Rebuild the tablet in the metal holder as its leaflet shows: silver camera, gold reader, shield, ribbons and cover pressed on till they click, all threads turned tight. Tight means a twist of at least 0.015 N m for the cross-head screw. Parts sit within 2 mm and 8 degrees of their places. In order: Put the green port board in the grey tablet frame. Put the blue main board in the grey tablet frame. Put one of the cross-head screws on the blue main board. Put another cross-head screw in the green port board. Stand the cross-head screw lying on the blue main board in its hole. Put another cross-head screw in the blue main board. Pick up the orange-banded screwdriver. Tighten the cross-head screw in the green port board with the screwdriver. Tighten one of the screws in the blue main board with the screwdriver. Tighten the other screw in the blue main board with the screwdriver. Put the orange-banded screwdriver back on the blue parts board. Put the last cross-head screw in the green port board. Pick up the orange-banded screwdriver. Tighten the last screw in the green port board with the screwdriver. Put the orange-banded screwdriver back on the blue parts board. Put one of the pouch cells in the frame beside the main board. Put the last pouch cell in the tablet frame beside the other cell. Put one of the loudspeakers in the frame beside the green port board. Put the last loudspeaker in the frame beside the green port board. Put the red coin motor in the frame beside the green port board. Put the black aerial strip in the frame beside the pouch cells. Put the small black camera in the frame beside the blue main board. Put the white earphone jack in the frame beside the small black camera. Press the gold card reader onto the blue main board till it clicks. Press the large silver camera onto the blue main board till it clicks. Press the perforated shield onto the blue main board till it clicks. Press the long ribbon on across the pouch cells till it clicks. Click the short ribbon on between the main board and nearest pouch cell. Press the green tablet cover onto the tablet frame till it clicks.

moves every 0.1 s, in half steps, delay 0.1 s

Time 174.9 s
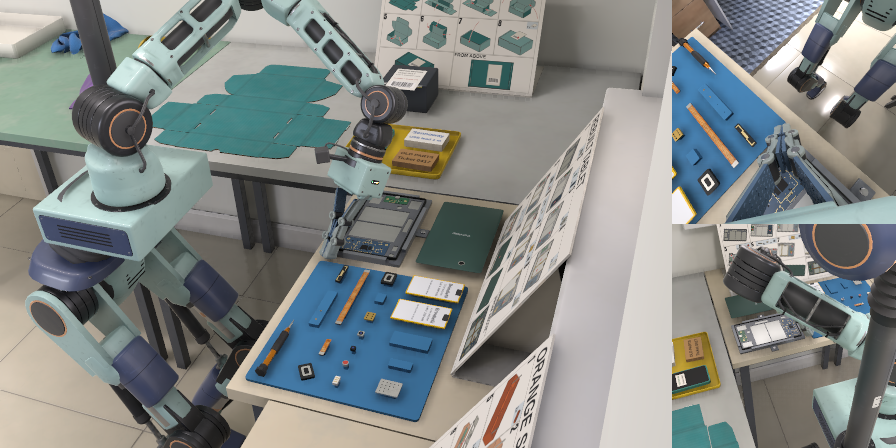C534 R484706531460587471442501582000e454601601

hold
hold
hold
hold
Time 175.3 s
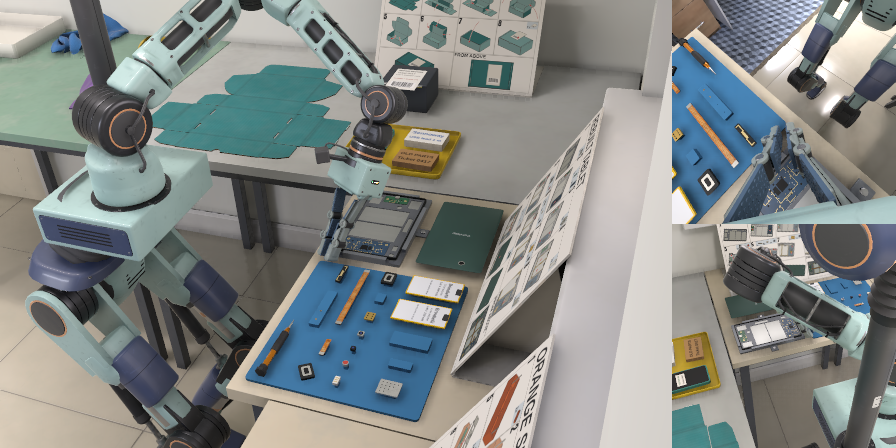C534 R484706531460587471442501582010e454601601

hold
R500500500500500500490
hold
hold
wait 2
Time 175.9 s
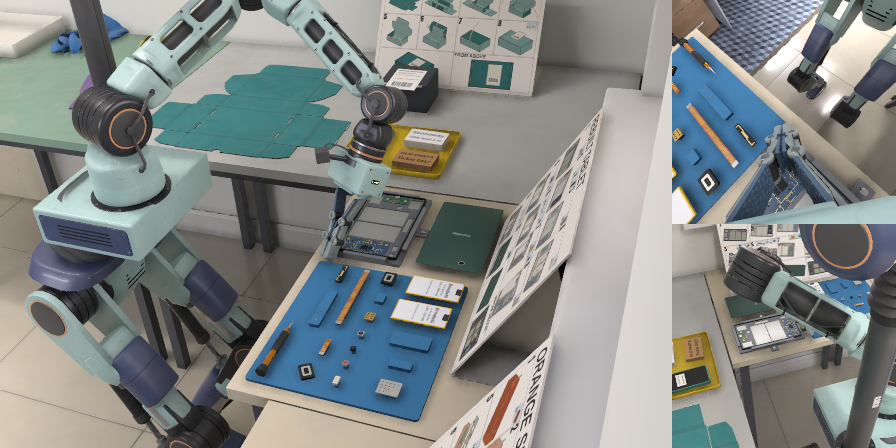C534 R484706531460587471442501582000e454601601

hold
R500500500500500500510
hold
hold
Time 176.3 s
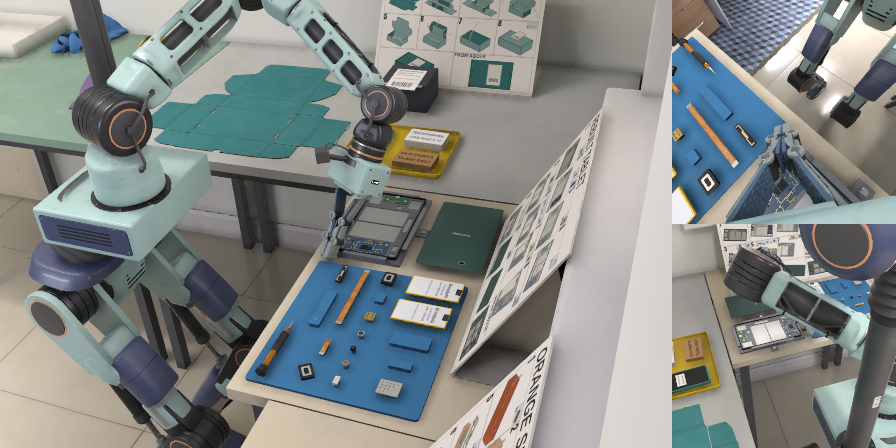C534 R484706531460587471442501582000e454601601

hold
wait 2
R500500500500500500490
hold
hold
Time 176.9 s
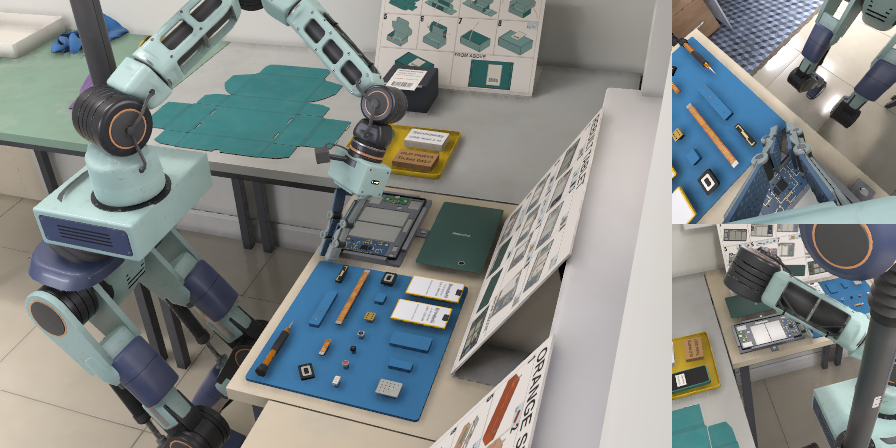C534 R484706531460587471442501582008e454601601

hold
hold
hold
R500500500500476500508
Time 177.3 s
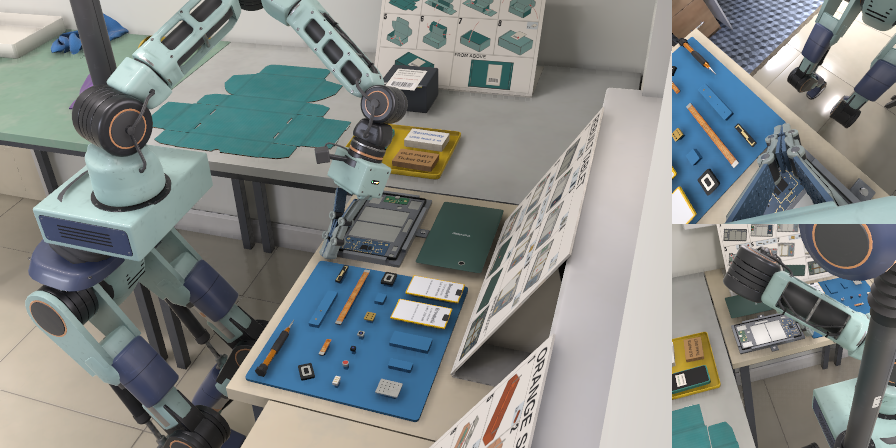C534 R484706531460587471442501582000e454601601

R500500500499450502500
R499498502497442501500
R500498500497444501500
R498500499499450502500
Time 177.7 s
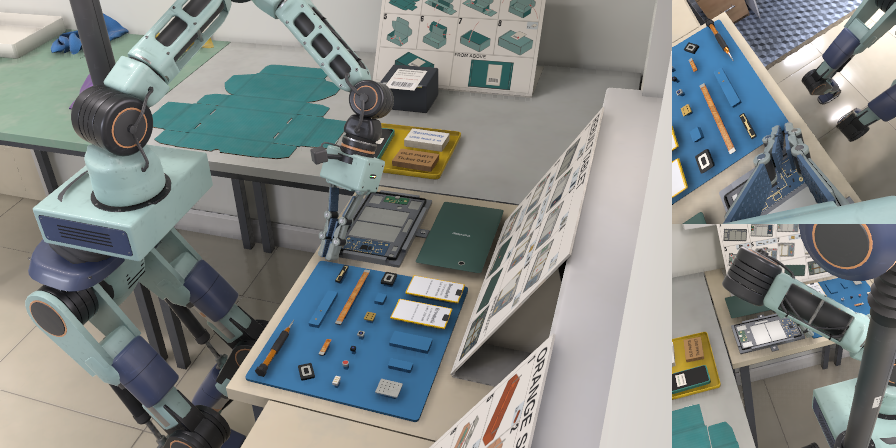C534 R484706531472586458418501557006e445596606

R498502499499462502500
R498502499500480500500
R498500499
hold
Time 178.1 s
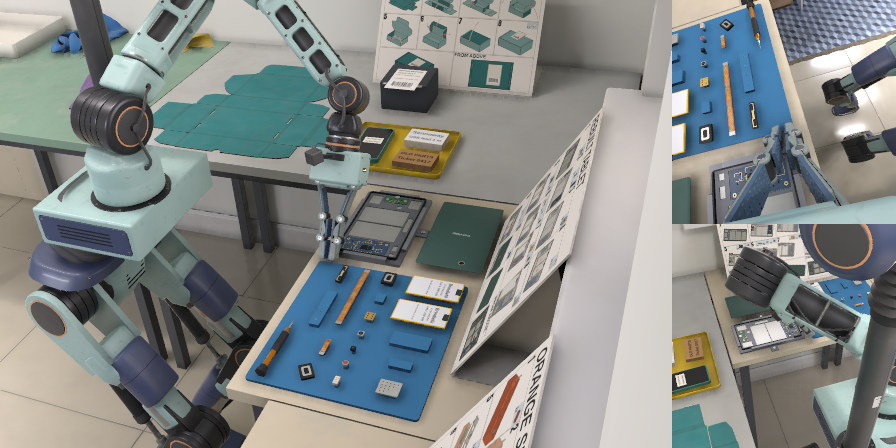C534 R484706531482586453407501537006e441593607

hold
hold
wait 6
R500500500498500499500
R501500498497500496500
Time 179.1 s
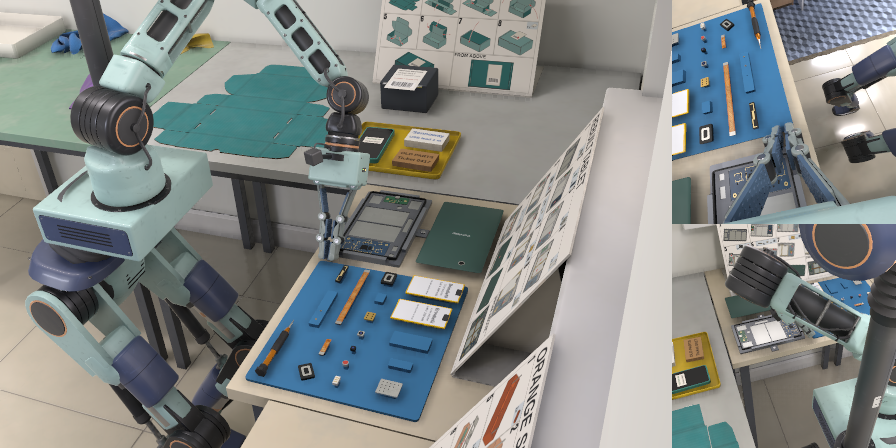C534 R484706531482586453407501537006e441593608

hold
hold
hold
hold
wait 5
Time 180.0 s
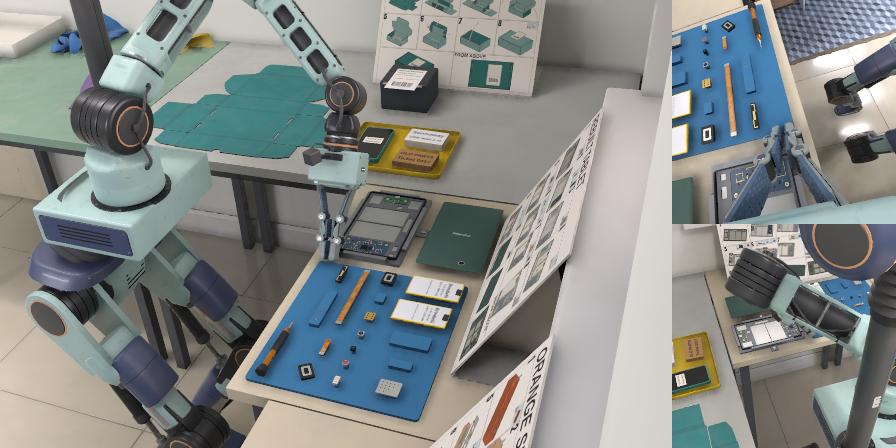C534 R484706530483586452407502537006e441593608

R499500502
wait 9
R500500500503500499500
R500502500
R501504498
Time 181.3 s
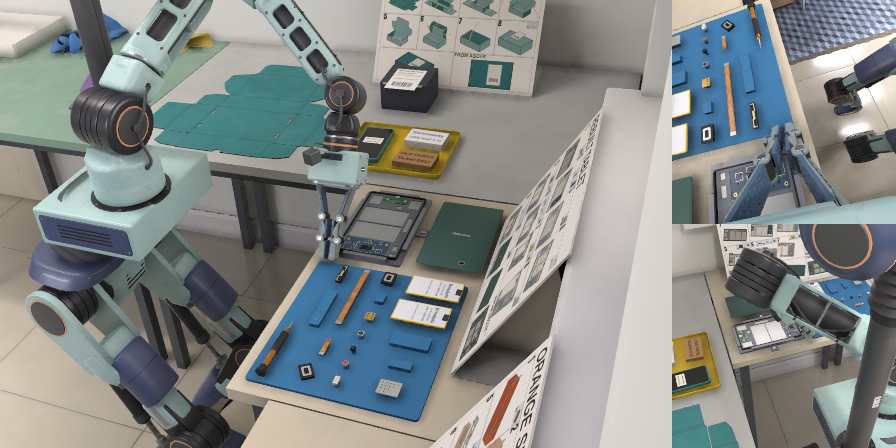C534 R483706531483586453407502537006e441592607

R500504500
R500504500
hold
hold
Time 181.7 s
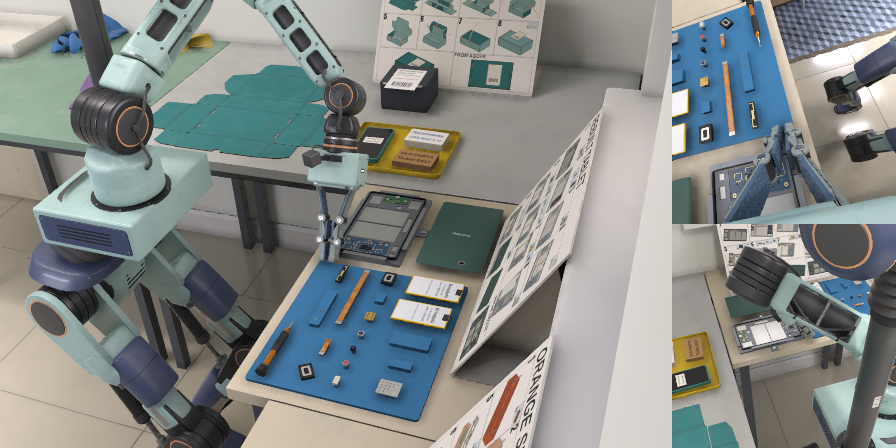C534 R483707531483586453407502537006e441593607

R500500500500500500494
hold
hold
hold
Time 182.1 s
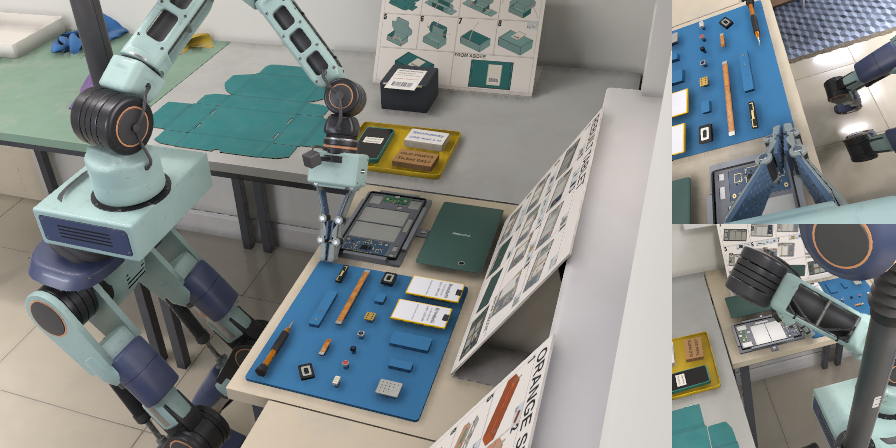C534 R484707531483586453407502537000e441593607

hold
hold
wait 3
R500498500
R500496500
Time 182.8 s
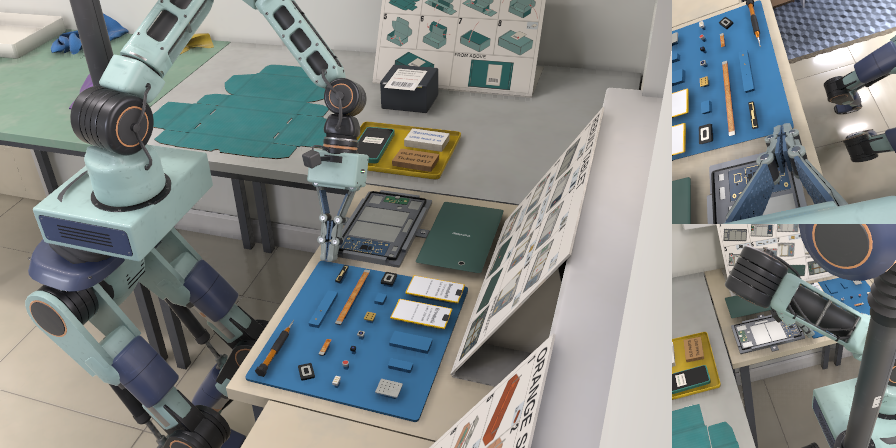C534 R483707531483586453407502537000e441593607

R500492500
R500490500
R500492500
hold
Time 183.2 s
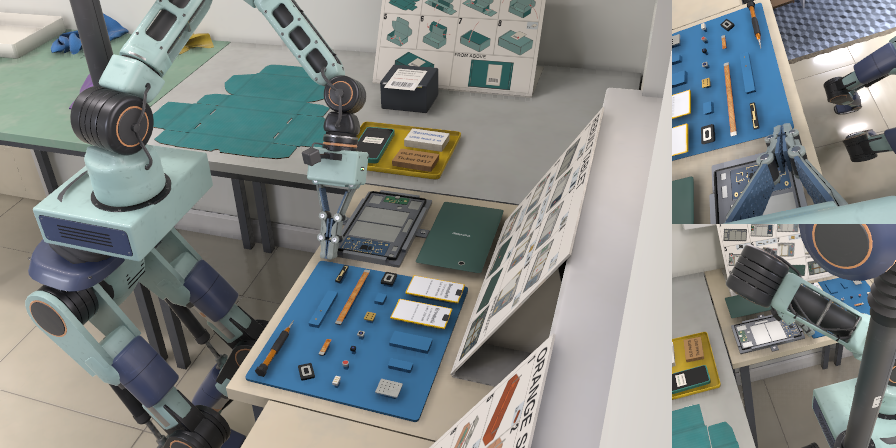C534 R483705530483587453407502537000e440592607

hold
hold
R500488500
R504476502
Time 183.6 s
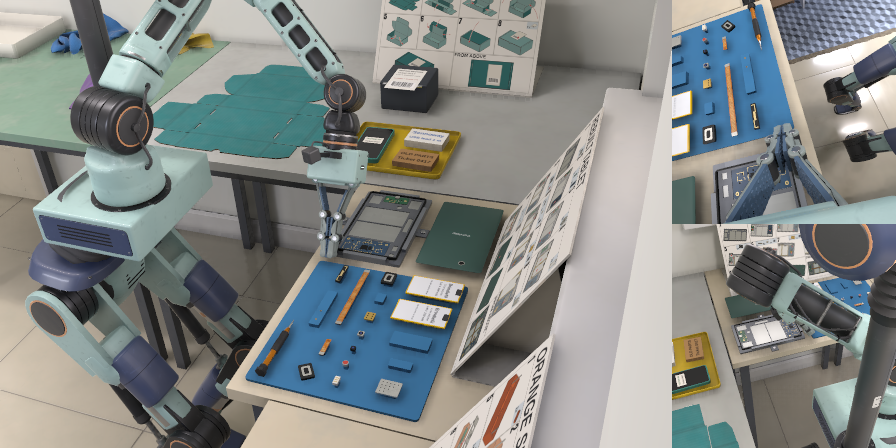C534 R484704530483586453407502537000e440591607

R515470514
R532472525
R545484535499500502500
R555498542501500503500
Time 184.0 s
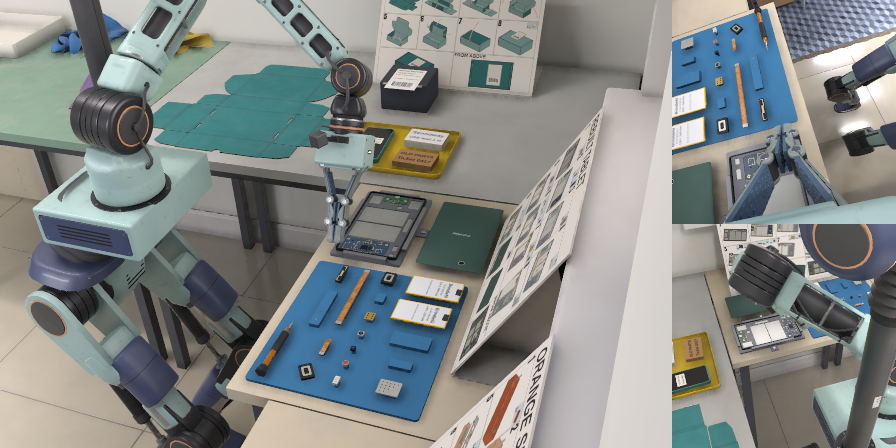C534 R490699535483586453407502537000e438591608

R551512541501500503500
R541522531
R523524520
R511522510
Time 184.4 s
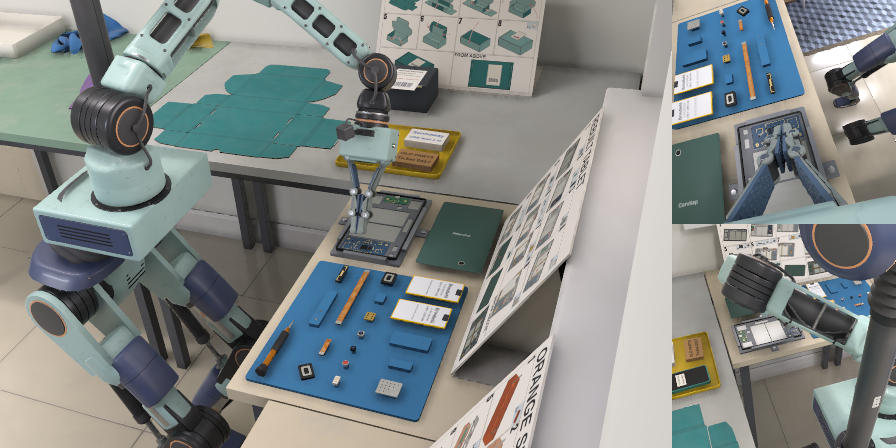C534 R499702543482586453407501537000e443598609

R505514503
hold
hold
hold
hold
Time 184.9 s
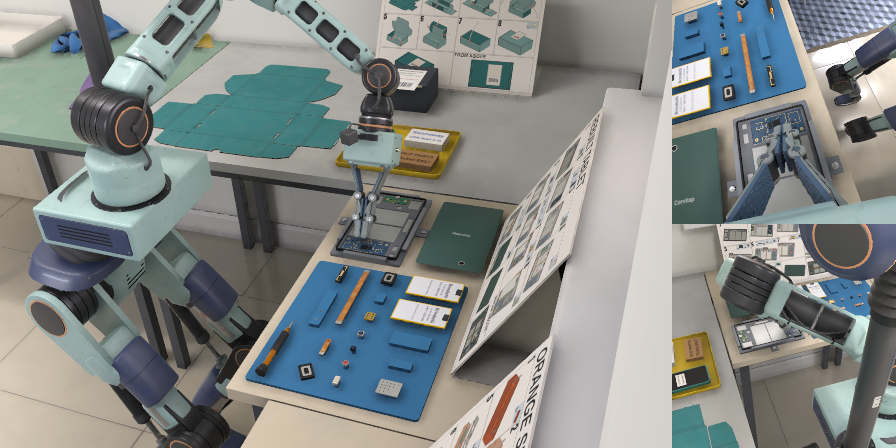C534 R499704543482586453407501537000e444598609

R500502500
R500504500
hold
R500500500500500500510
R500500500500500500503
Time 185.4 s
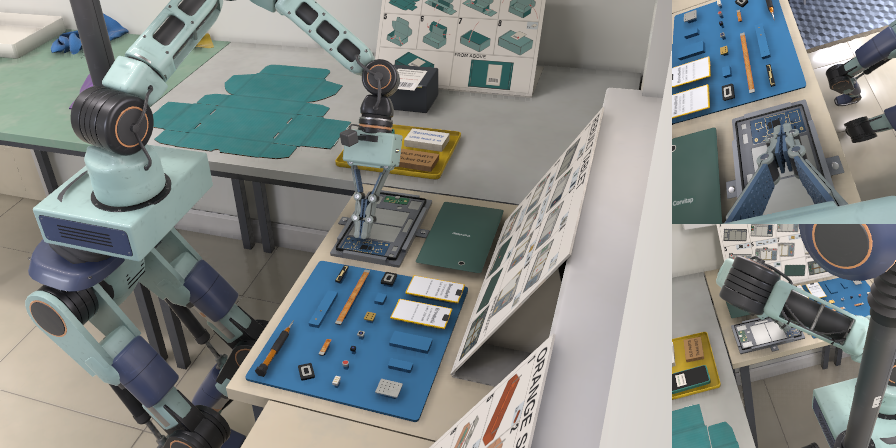C534 R499704543482586453407501537000e444599609

hold
R500498500
R499494497
R498492495
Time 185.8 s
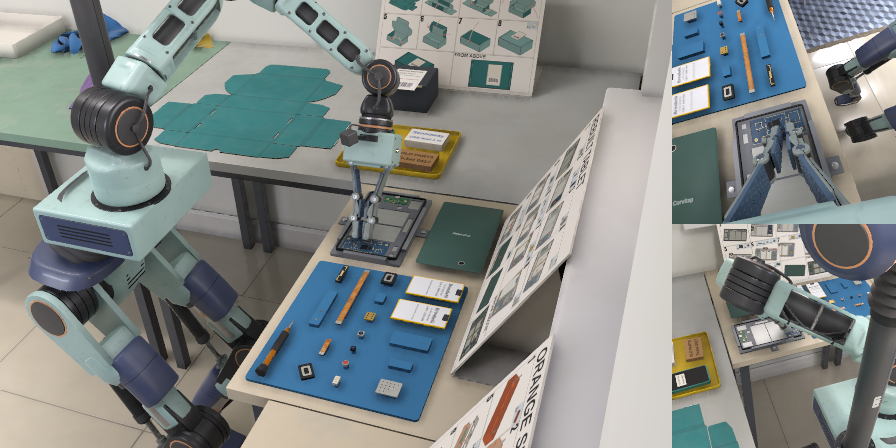C534 R500704543482586453407501537008e444598609

R497494492
hold
hold
hold
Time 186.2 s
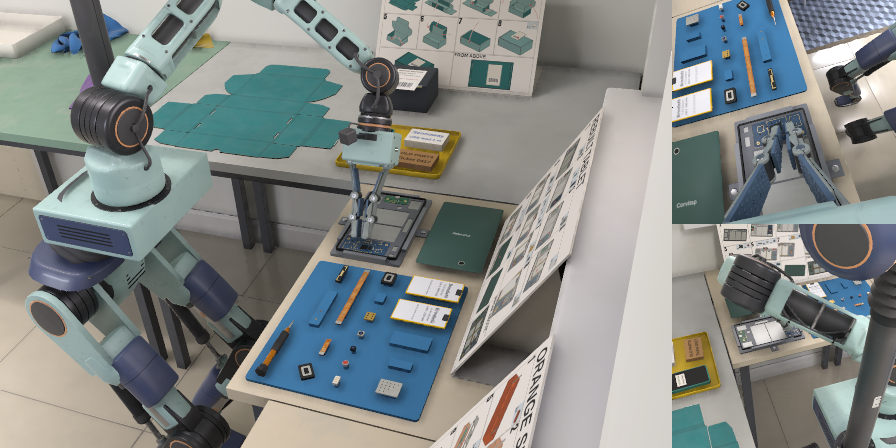C534 R499703542482586453407501537008e444598609

R499494497508500497492
R496492494517500493500
R497500492522500491500
R498508495521500493500e504464460
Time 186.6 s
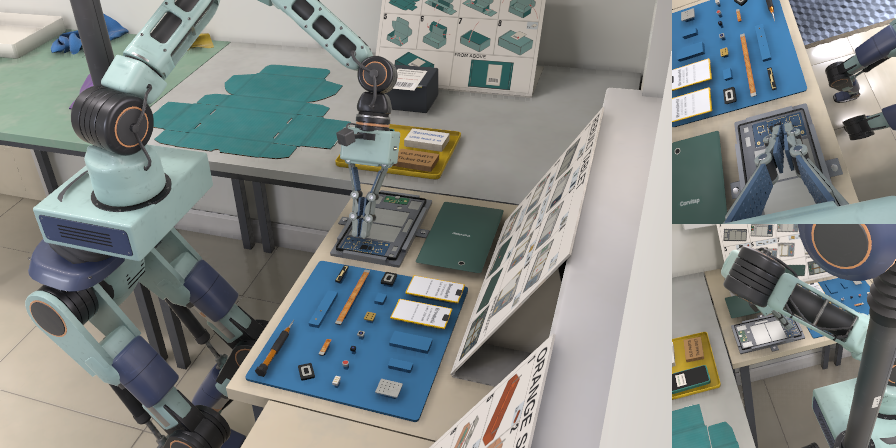C534 R499702541485591460407501537000e444591603

R500506496513500495500e503480475
R500502500505500498500
hold
R500500500
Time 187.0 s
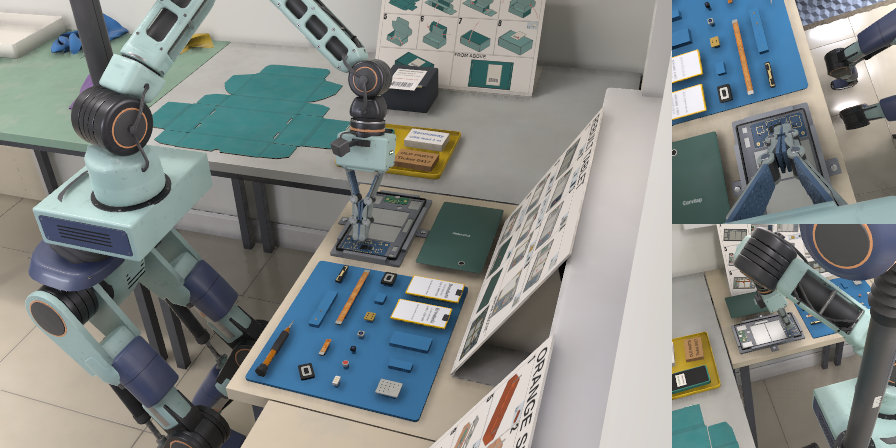C534 R499703540488594468407501537000e444588599

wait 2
R500504500
R500506500
R500506500
R500504500
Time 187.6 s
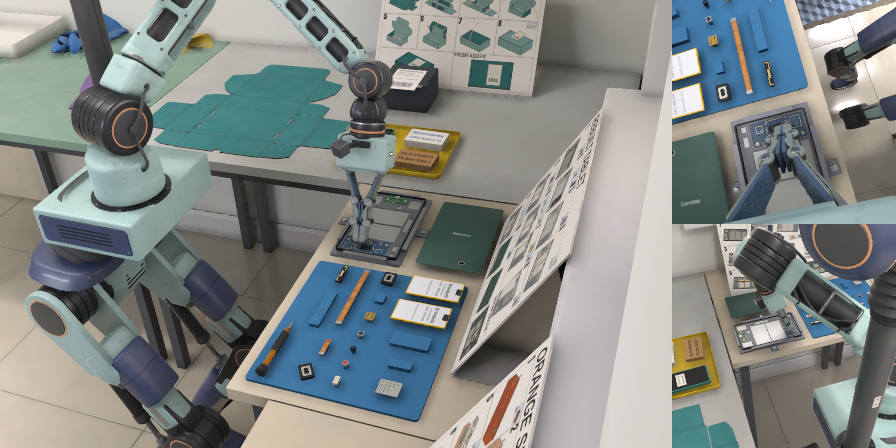C534 R499704540488594468407501537000e445589600

R503502504
R504502506
R503500508
R502500510
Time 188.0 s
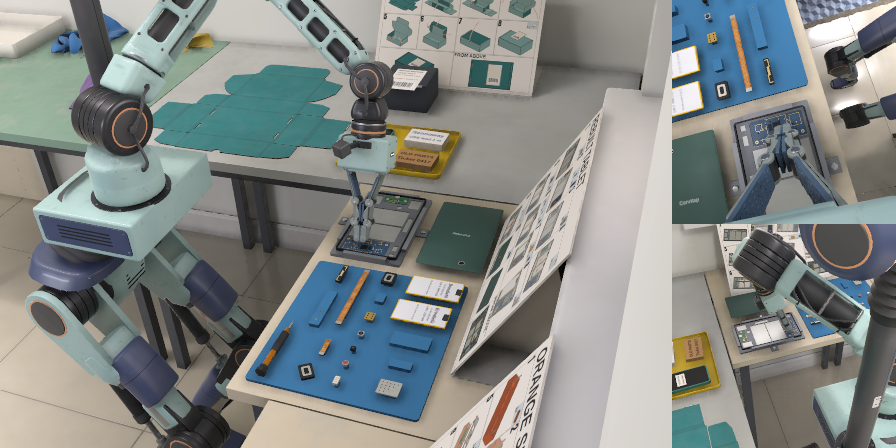C534 R499705541488594468407501537000e445589600

R504500511
R505500509
R503500508
R503500508
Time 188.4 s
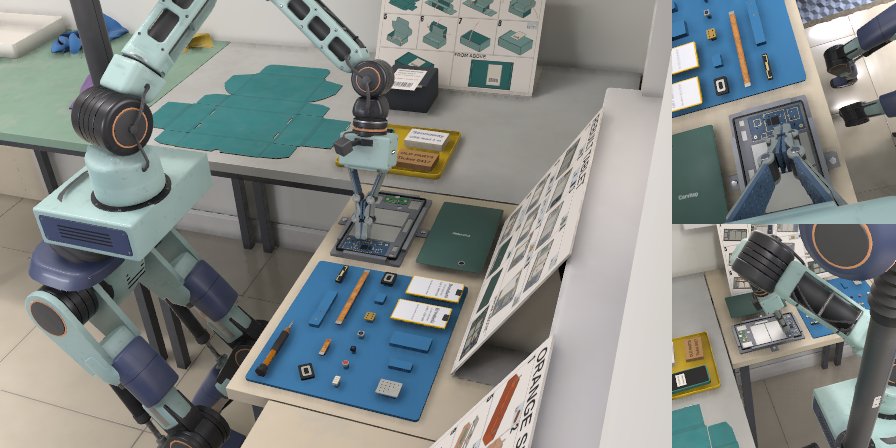C534 R500705543488594468407501537000e444590601

R504500506
R503500504
R501500503
R500500504
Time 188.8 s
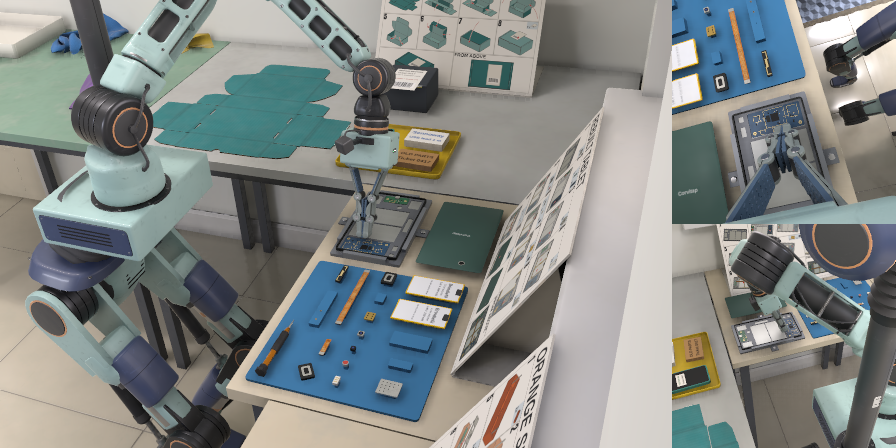C534 R500705544488594468407501537000e444590601

R502500505
hold
hold
hold
R499494497
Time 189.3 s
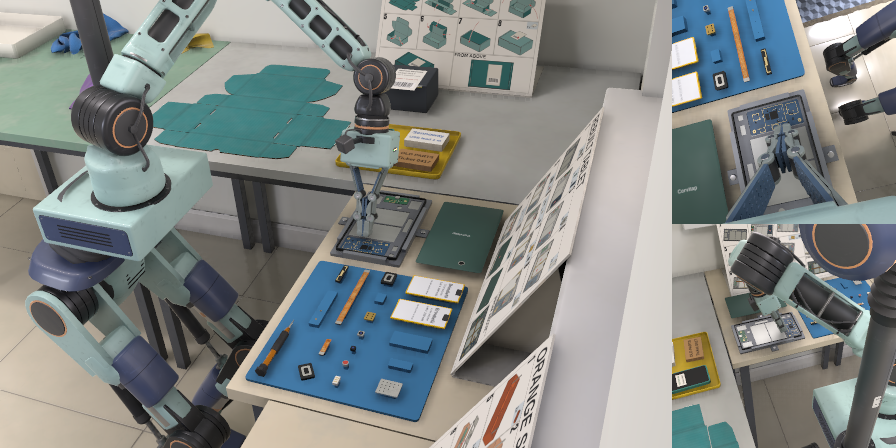C534 R501705545488594468407501537000e444590602

R498488495
R494486488
R493488483
R495492487
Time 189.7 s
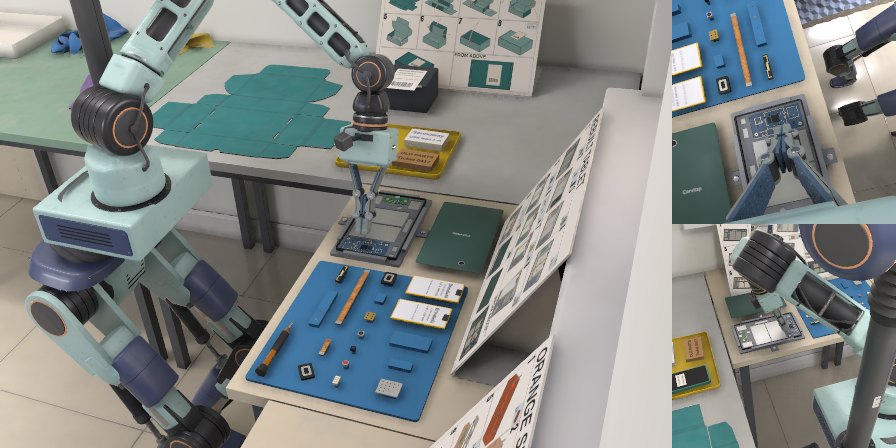C534 R499702543488594468407501537000e443588600

hold
R500500500
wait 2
R500500500
R499500497
R497506496
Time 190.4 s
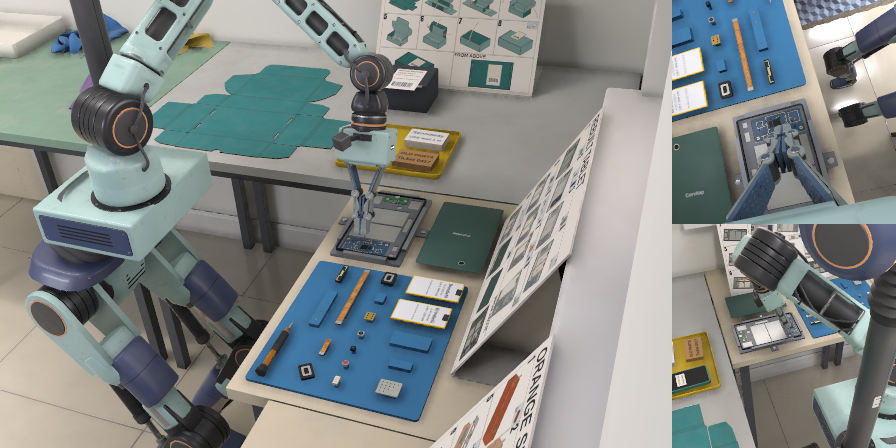C534 R499702542488594468407501537000e443588600

R499514497
R500512500
R500504500
hold
